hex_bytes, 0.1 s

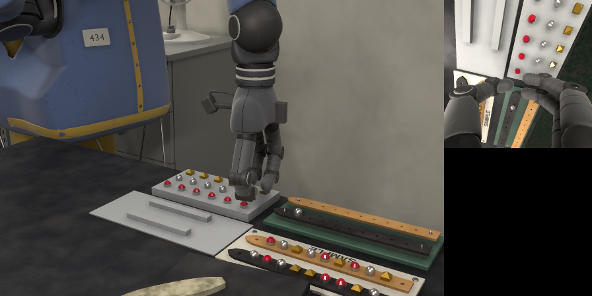R 51 355 811, 1 100 -1, 38 1 92, 14, tips 0 -19 159, 15 17 160, -15 17 160. Base. Camera 396, 0 32 95, 100 0 0

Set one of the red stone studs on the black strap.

8197FF8188017FD7F1E8F800800800800800800800800800800800800
